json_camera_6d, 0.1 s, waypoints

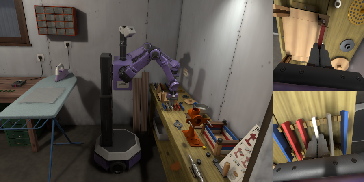R 315 134 1648, -4 93 38, -100 0 -10, 6. L 375 -68 1873, -4 92 38, 100 0 10, 6. Base. Camera 760, 4 -93 -38
{"right": {"position": [0.315, 0.134, 1.648], "rotation": [0.090, 0.377, -0.922, -0.995, 0.001, -0.097], "gripper": 0.006}, "left": {"position": [0.375, -0.068, 1.873], "rotation": [-0.088, -0.380, 0.921, 0.995, 0.002, 0.096], "gripper": 0.006}, "base": [0.000, 0.000, 0.000]}

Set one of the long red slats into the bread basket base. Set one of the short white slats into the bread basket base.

{"right": {"position": [0.315, 0.134, 1.649], "rotation": [0.088, 0.366, -0.926, -0.995, -0.008, -0.098], "gripper": 0.000}, "left": {"position": [0.374, -0.048, 1.881], "rotation": [-0.095, -0.380, 0.920, 0.995, -0.003, 0.102], "gripper": 0.000}, "base": [0.000, 0.000, 0.001]}
